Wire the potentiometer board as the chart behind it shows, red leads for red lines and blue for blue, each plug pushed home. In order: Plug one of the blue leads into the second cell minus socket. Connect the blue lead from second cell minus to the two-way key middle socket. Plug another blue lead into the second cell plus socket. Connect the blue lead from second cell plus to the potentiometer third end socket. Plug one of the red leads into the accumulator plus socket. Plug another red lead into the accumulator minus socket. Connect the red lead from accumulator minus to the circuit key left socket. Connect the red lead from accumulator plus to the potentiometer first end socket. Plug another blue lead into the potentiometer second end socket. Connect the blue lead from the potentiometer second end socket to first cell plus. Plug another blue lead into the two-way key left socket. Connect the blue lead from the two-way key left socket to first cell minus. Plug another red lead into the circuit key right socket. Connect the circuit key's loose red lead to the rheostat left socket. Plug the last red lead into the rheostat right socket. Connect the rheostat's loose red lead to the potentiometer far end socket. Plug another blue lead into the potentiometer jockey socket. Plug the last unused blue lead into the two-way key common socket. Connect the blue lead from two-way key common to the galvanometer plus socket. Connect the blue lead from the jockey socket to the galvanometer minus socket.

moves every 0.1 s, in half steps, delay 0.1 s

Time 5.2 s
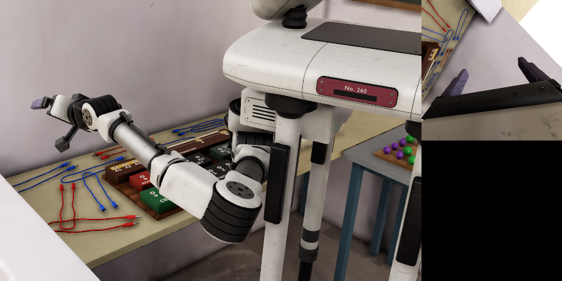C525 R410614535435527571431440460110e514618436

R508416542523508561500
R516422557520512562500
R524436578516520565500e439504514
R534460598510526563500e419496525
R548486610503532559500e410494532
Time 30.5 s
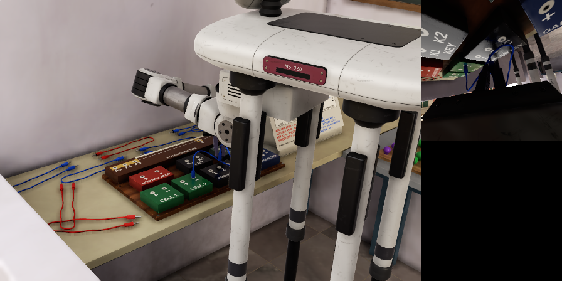C525 R513695640505570428600501507010e457623617

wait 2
R499498502498480499500
R500498504498458499500
R499498504499448497500
R499500502499448497500
R500500500498448499500
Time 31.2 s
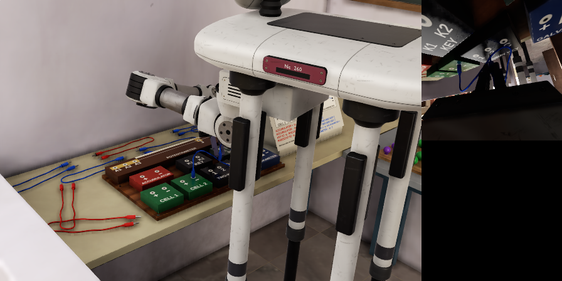C525 R513695641522569431595500531010e452624611

R500498500500448500500
R497498501500448500500
R497498501500448500500
R500500500500448500500
R500500500500450500500
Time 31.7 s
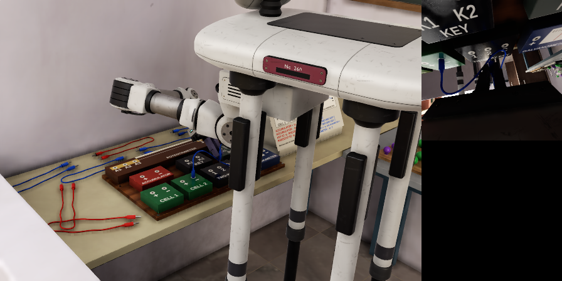C525 R513695641552569449570500571010e442624596

R498500499501468498500
hold
hold
hold
hold
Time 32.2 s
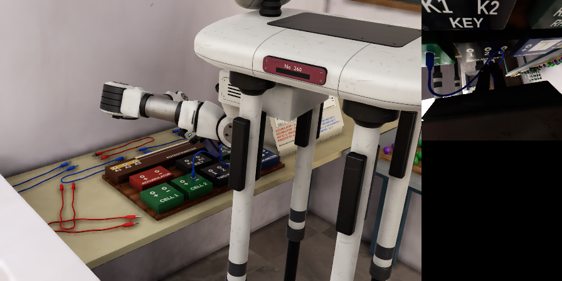C525 R512695640563569463551499586010e438623586

hold
hold
R499484502
R498468506
R495460509
R493462512
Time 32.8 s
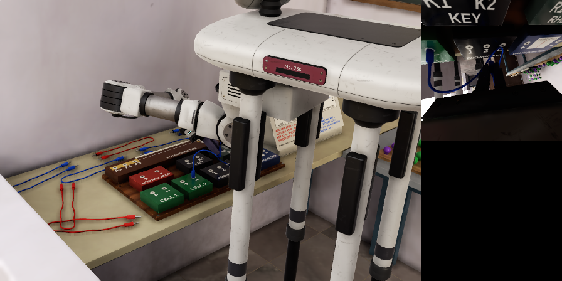C525 R512692641563569463551499586010e438622586

R496476511
R499492504
R500498500
hold
hold
hold
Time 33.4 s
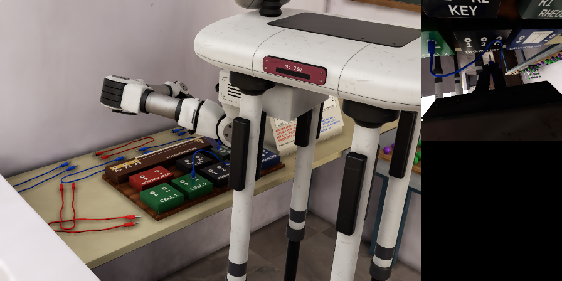C525 R511686643563569463551499586010e439619586

hold
R501498503500526500500
R501494503499550502500
R503494503499562502500
R502496501500562500500
R501498498500562500500
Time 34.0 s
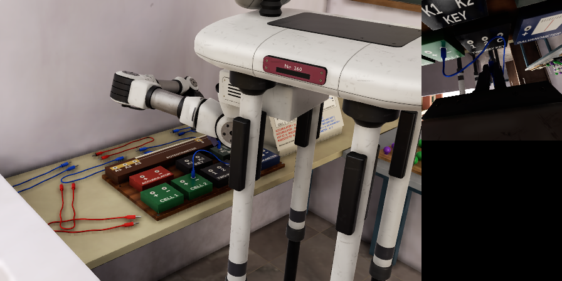C525 R512685643546569444578500563010e444619598

R500500500501562503500
R500504500501562503500
R501506498500562500500e547482556
R501508498500560500500e556456555
R501508498502560501500e561448553
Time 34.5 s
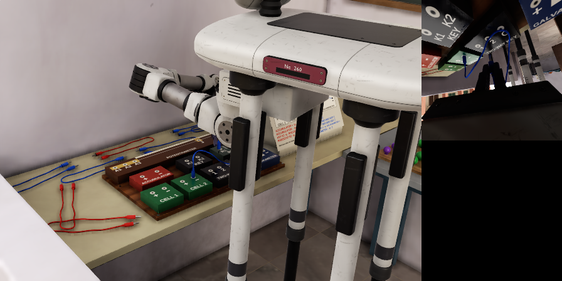C525 R511686643508569428599500511010e455618615

R503512499502562501500e554466544
R502512501500558500500e556468540
R500508500500536500500e540472525
R500502500
hold
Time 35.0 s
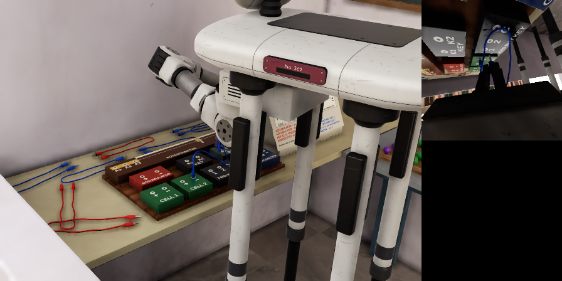C525 R512688643477569431595500468010e469608626

hold
hold
hold
hold
R503502493500520500500
R505506487500538500500
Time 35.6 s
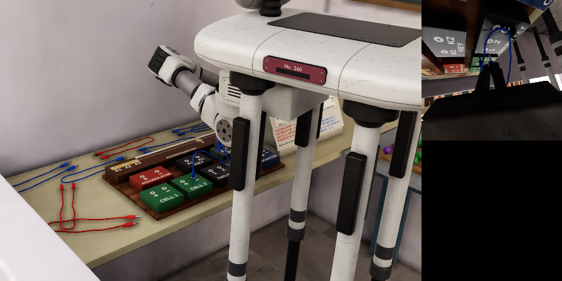C525 R512688643476569432594500467010e469608625

R506512485500548500500
R505520487500546500500
R503526493500532500500
R501526496500516500500
R500524500
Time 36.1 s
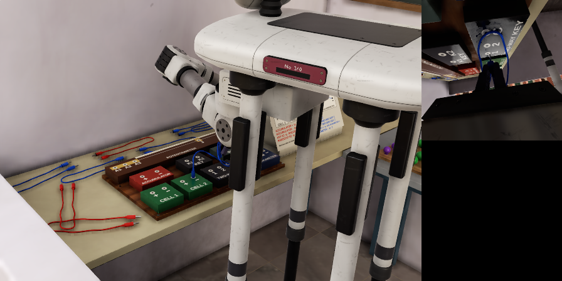C525 R513693640453569444577500436010e474608629

R500520500
R500512500
hold
hold
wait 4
R499500502499502504500
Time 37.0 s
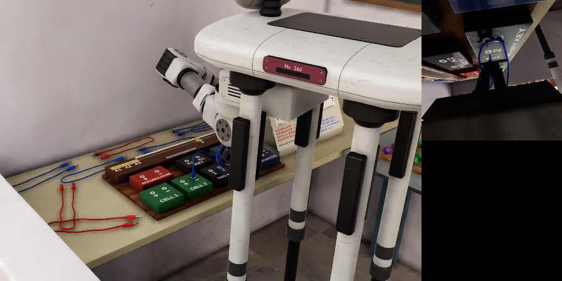C525 R513696640453569445576500435010e475611630

R499500504498502506500
R499504502
R500508500
R500512500
R500514500
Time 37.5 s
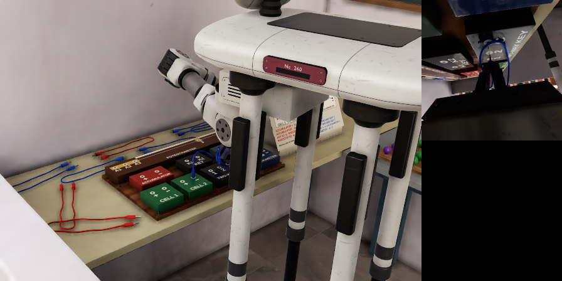C525 R512697641451567445575501434010e476612631

R500510500
hold
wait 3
R500510500
R500522500
R500530500
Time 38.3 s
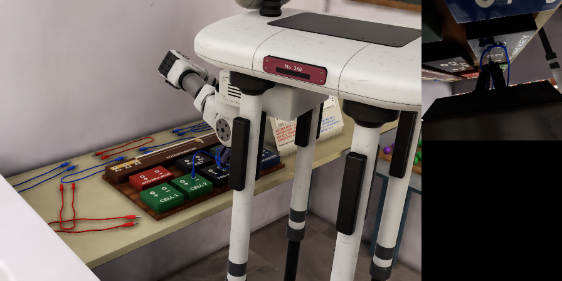C525 R512699641451567445575501434010e477613632

R500528500
R500524500
hold
hold
R498508499
R498502499501498496512
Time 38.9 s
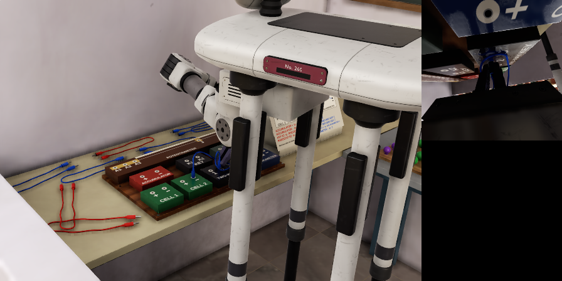C525 R513702641450566444575502434010e478616633

R500500500
hold
R500500500
hold
hold
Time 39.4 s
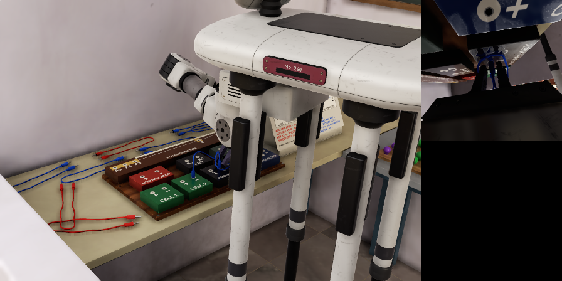C525 R513702641451567444576501435022e477616633

R503496503
R516478519
R528454534
R523430536501502498500e526448503
R506414530507502494500e507430486
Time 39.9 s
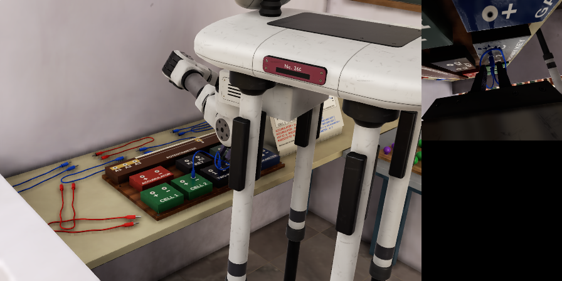C525 R516695646451567444576501435022e479614634

R475420523516502485500
R448436515527504474500
R425450513533506469500
R413460515533506469520e394474388
R405470516529506473500e388518383
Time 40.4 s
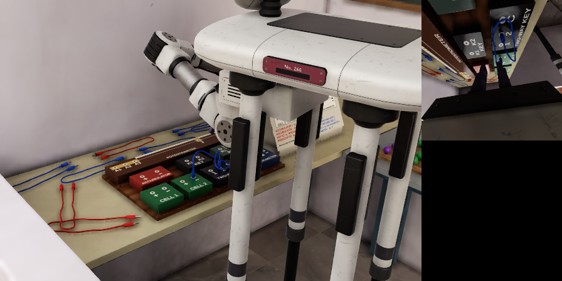C525 R505677651464585462573500432022e467596619

R398478515528504472500e401530382
R392488515527504474500e422524383
R392494515526504476500
R392500515524504477500
R392506515522504476500
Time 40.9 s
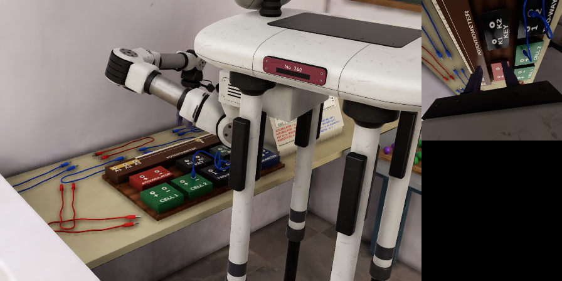C525 R477673654486598486570500429042e444601588

R392516515522504476500
R393522513524504477500
R394528514524504475500
R397534513524504475500
R401542512525504473500
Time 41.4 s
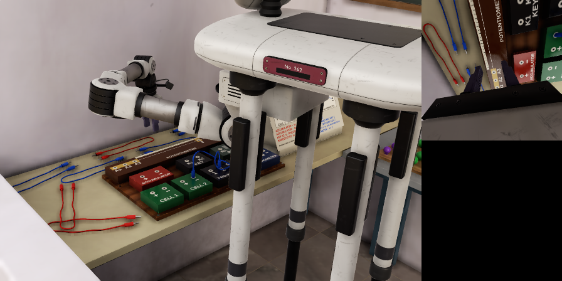C525 R452678657507600504567499426042e435615566

R409548511527504474500
R419554511528504472500
R428560510526506469500
R442568508527506467500
R455572507526504469500
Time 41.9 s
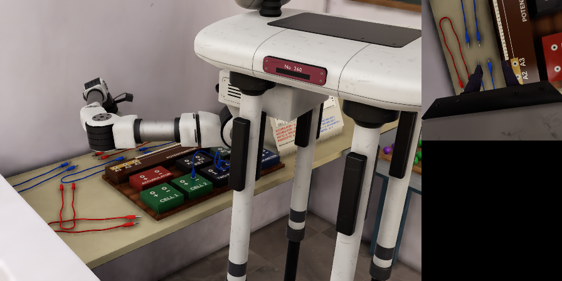C525 R429691660534591526563499423042e433637558

R473566503518502481500
R487552501509502493500
R496530500503500499500
hold
hold
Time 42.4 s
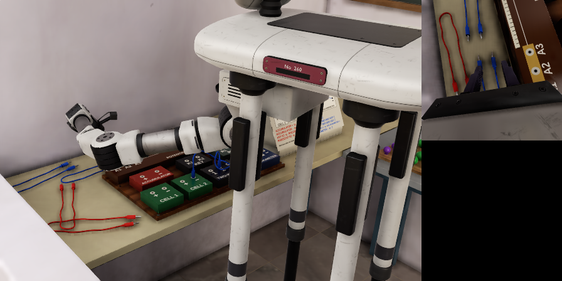C525 R422706661548580537561499421042e436652560

hold
hold
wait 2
R509512503500502500484
R518524509499502502500
R520532510
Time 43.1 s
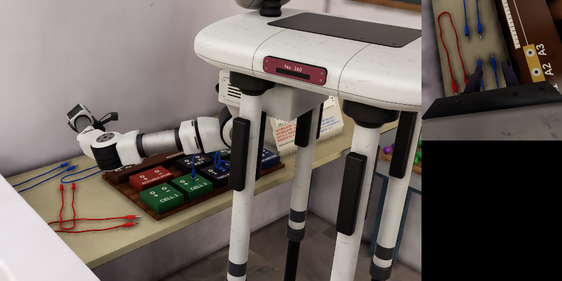C525 R423707661548580536561500421042e436652560

R514532507499502502500
R509530503
R506526502
R502518501
R502512501
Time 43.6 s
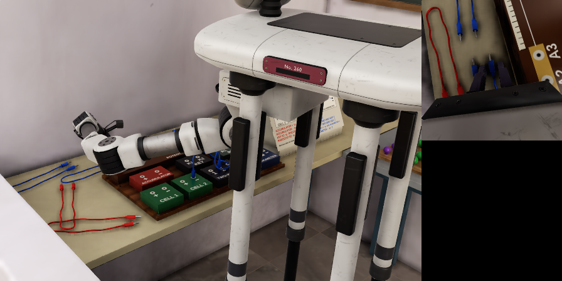C525 R426715663547581535560500420026e437656561

R500506500
hold
R500502500499500502474
hold
hold
hold
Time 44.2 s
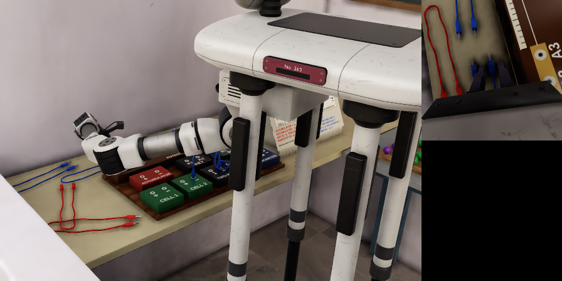C525 R426716663547581535560500420026e437656562

hold
hold
hold
hold
hold
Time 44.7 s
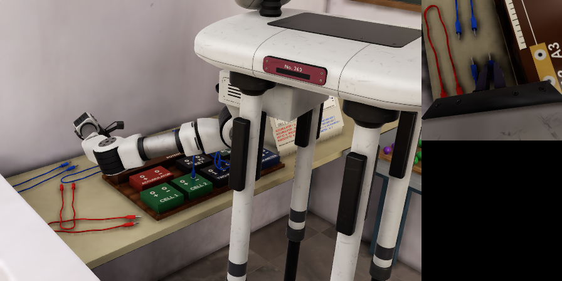C525 R426716663547581535560500420010e437656562

hold
R502470501
R503436497497496503500
R510410491489490513500
R518402485481484523500
R527400480475480527500
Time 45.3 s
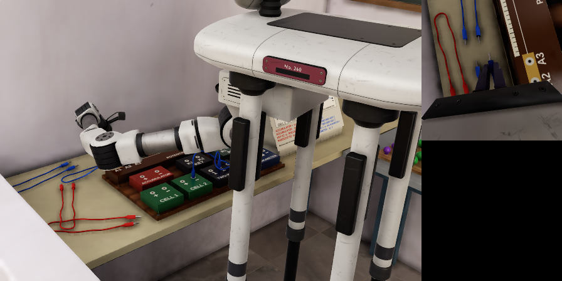C525 R427705662542584534563500422010e435649558

R534404472472478528500
R544410463469478527500
R553416456468478524500
R560426448468478524500
R567436440466478524500
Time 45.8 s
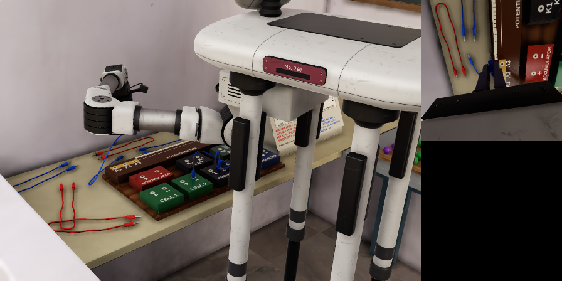C525 R437680654513598516577500437010e434620554

R576448434464476523500
R581462430461476520500
R585480425459474519500e517452540
R587496421454474519500e509482550
R586518423451474518500e508492569
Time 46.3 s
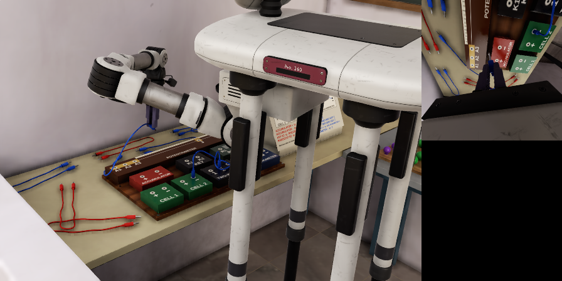C525 R457667636491598484589501455010e439598559

R582536428449472515500
R573554435448470515500
R563570445445468511500e517528604
R548580458445468510500e514552601
R531580473450472507500e510570587
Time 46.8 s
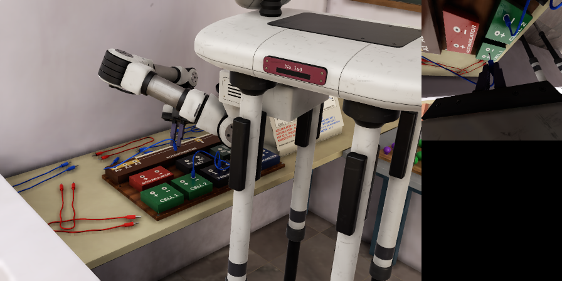C525 R477678618488579439598500480010e442599581

R518568485467482503500
R507552492485492501500
R503530497
hold
hold
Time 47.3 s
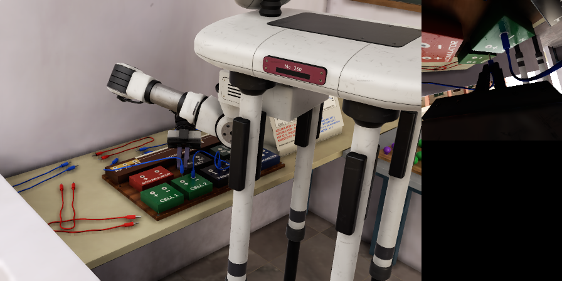C525 R481694614496560420600500495010e443613595

hold
hold
hold
hold
hold
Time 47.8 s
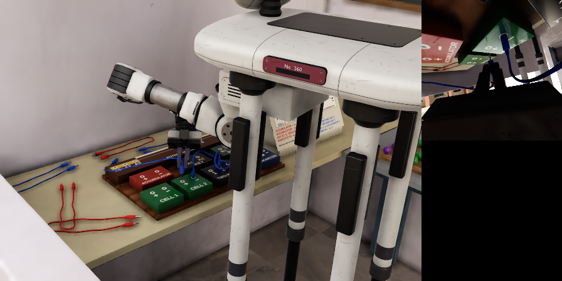C525 R481694614496560420600500495010e443613595

hold
hold
hold
hold
hold
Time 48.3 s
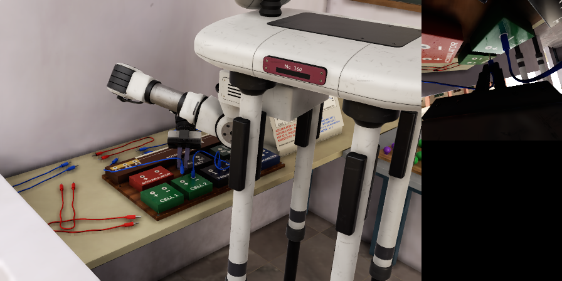C525 R481694614496560420600500495010e443613595

hold
R501506498496500500500e504498508
R501510496492500499500e510498519
R501512498494500500500e513494522
R498512499e510492514
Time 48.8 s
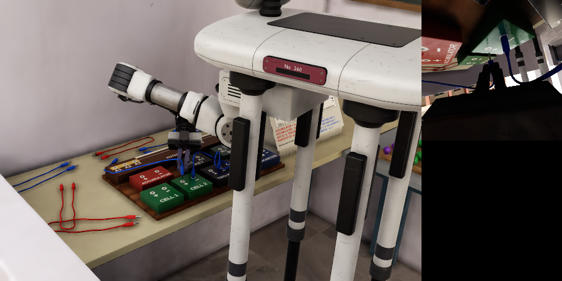C525 R481695614496559419600500495010e444613597

R500514500e504500508
R500514500e500506504
R500510500
hold
hold
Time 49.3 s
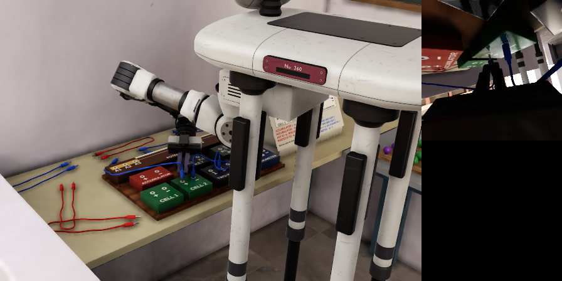C525 R481698613496557418600500495010e445613599

hold
R500510500
R500522500
R500530500
R500528500
R500524500
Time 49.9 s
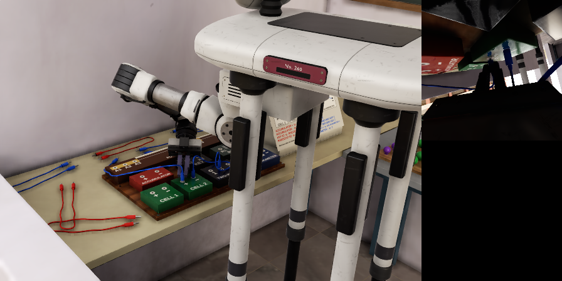C525 R482701613496556417600500495010e446615600

hold
R498518499
hold
R498516499
R498508499
R498500499504500500513
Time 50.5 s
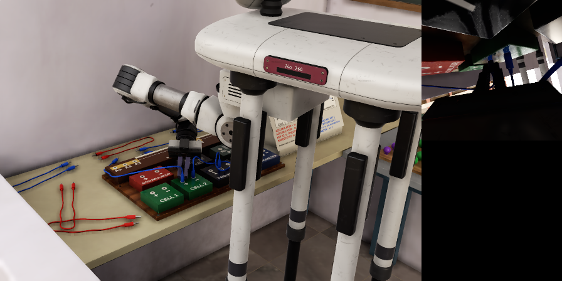C525 R482702614495555417600500495010e446616601

R498498499
hold
hold
hold
hold
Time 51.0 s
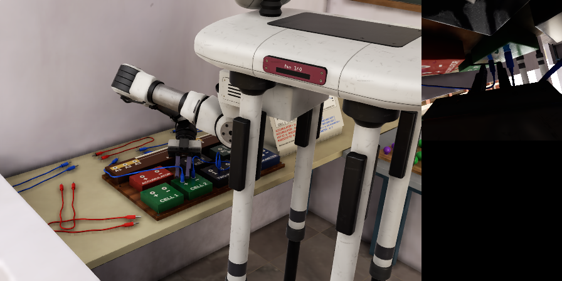C525 R481701613496557418600500495023e445615600

R502496505
R502480529
R501462554
R498444570504500500500
R488438572511502498500
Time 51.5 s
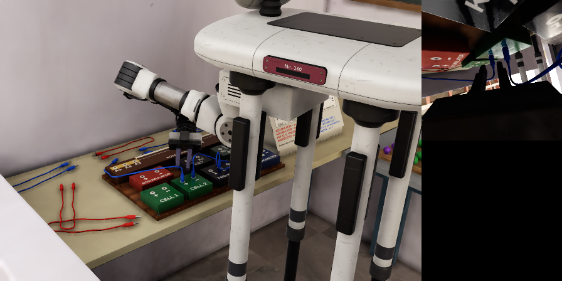C525 R481696621496557418600500495023e447614602

R466452562535506498500
R443472551557510496500
R418488548567512493500
R404496552567512491519
R394502555563512491500
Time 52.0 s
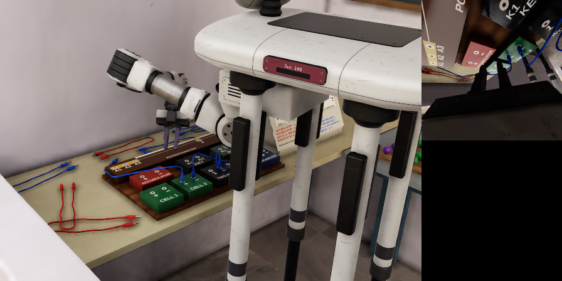C525 R467687637494586449599499487023e445602591

R392506556558510492500
R392512554555510490500
R391516551554510488500
R394522550554510486500
R396526549557510485500
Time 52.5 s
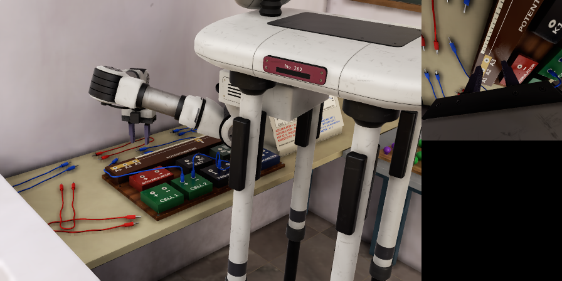C525 R439689650500600498597499477042e436606566

R404534545561510484500
R413538540562510483500
R429542531563510481500
R447546523560510482500
R467548513544506486500
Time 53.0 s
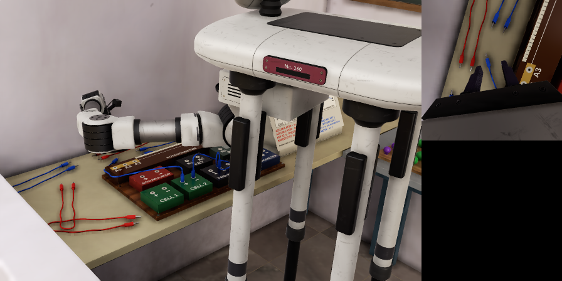C525 R417698661518585549594499466042e434634548

R485544507524502492500
R497528503
R501512503503500499500
hold
hold
